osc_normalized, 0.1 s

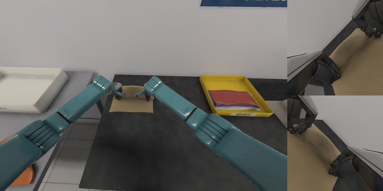R 630 -24 796, 0 0 -100, 100 4 0, 0, tips 15 36 125, 21 49 125, 4 49 126. L 636 148 794, 0 0 -100, -99 12 0, 0, tips 16 -38 123, 21 -53 124, 4 -54 124. Base. Head 0 48. Camera 150 0 1353, 67 0 -74, 0 -100 0

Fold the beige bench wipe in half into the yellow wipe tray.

[0.000, 0.000, 0.000, 0.000, 0.000, 0.000, 1.00, 0.000, 0.000, 0.000, 0.000, 0.000, 0.000, 0.000, 0.000, 0.000, 0.000, 0.000, 0.000, 0.000, 0.000, 0.000, 1.00, 0.000, -0.006, 0.001, 0.000, 0.000, 0.000, 0.000, 0.000, 0.000, 0.000, 0.000, 0.000, 0.000, 0.000]
